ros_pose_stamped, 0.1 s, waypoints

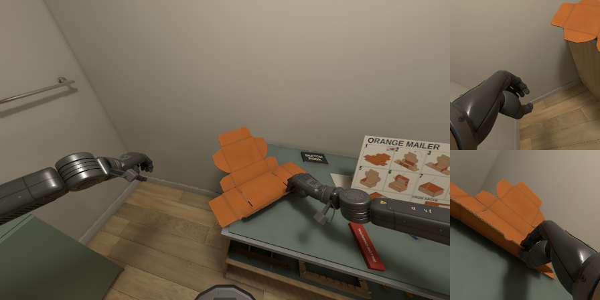R 459 -264 875, 37 17 -91, 78 48 41, 0, tips 15 35 123, 21 47 125, 4 47 124, -13 47 121, -28 48 109. L 470 295 964, 21 -4 -98, -96 17 -21, 22, tips 15 -28 124, 21 -65 125, 4 -66 126, -13 -66 122, -28 -68 109. Base. Head 0 38. Camera 96 0 1397, 76 0 -65, 0 -100 0
right_pose: {position: {x: 0.4595, y: -0.2640, z: 0.8751}, orientation: {x: 0.481, y: 0.852, z: 0.171, w: 0.120}}
right_gripper: {position: 0.0000}
right_thumb: {thumb_x: 0.0153, thumb_y: 0.0352, thumb_z: 0.1232}
right_index: {index_x: 0.0214, index_y: 0.0469, index_z: 0.1245}
right_middle: {middle_x: 0.0041, middle_y: 0.0467, middle_z: 0.1239}
right_ring: {ring_x: -0.0127, ring_y: 0.0466, ring_z: 0.1210}
right_little: {little_x: -0.0280, little_y: 0.0485, little_z: 0.1090}
left_pose: {position: {x: 0.4697, y: 0.2949, z: 0.9638}, orientation: {x: -0.639, y: 0.762, z: -0.081, w: 0.068}}
left_gripper: {position: 0.0222}
left_thumb: {thumb_x: 0.0152, thumb_y: -0.0283, thumb_z: 0.1244}
left_index: {index_x: 0.0208, index_y: -0.0652, index_z: 0.1254}
left_middle: {middle_x: 0.0038, middle_y: -0.0659, middle_z: 0.1257}
left_ring: {ring_x: -0.0127, ring_y: -0.0663, ring_z: 0.1218}
left_little: {little_x: -0.0275, little_y: -0.0681, little_z: 0.1093}
base: {forward: 0.0000, left: 0.0000, turn_left: 0.000}
head: {pan: -0.002, tilt: 0.664}

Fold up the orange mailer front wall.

right_pose: {position: {x: 0.4355, y: -0.2518, z: 0.8747}, orientation: {x: 0.612, y: 0.769, z: 0.130, w: 0.129}}
right_thumb: {thumb_x: 0.0175, thumb_y: 0.0676, thumb_z: 0.1072}
right_index: {index_x: 0.0175, index_y: 0.0247, index_z: 0.1120}
right_middle: {middle_x: 0.0051, middle_y: 0.0337, middle_z: 0.1149}
right_ring: {ring_x: -0.0116, ring_y: 0.0426, ring_z: 0.1200}
left_pose: {position: {x: 0.4703, y: 0.2948, z: 0.9635}, orientation: {x: -0.639, y: 0.762, z: -0.081, w: 0.067}}
left_gripper: {position: 0.0224}
left_thumb: {thumb_x: 0.0152, thumb_y: -0.0280, thumb_z: 0.1244}
left_index: {index_x: 0.0215, index_y: -0.0655, index_z: 0.1254}
left_middle: {middle_x: 0.0039, middle_y: -0.0659, middle_z: 0.1257}
left_ring: {ring_x: -0.0127, ring_y: -0.0662, ring_z: 0.1219}
left_little: {little_x: -0.0274, little_y: -0.0674, little_z: 0.1093}
base: {forward: 0.0002, left: 0.0003, turn_left: 0.000}
head: {pan: -0.016, tilt: 0.660}
